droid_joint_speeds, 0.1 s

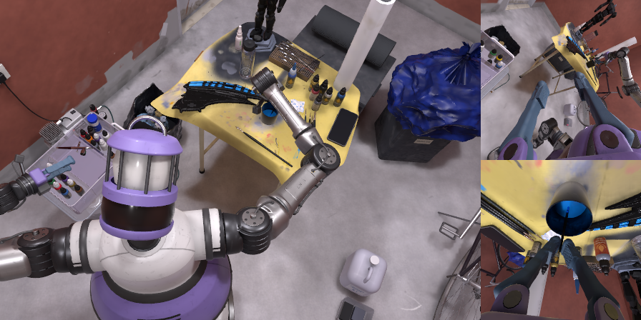R joints 67 51 -63 83 -131 97 -92, 590 -453 873, 20 -39 -90, 89 45 0, 4. L joints 47 100 -80 132 -162 -14 118, 384 282 903, 61 -72 -34, -6 -46 88, 45. Torso joints 168. Camera -224 -129 2102, 43 -11 -90, -12 -99 7

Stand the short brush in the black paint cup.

[0.00, 0.00, 0.00, -0.02, 0.00, -0.01, -0.01, 0.81, 0.00, 0.00, 0.01, 0.00, 0.00, 0.01, 0.01, 0.55, 0.000]
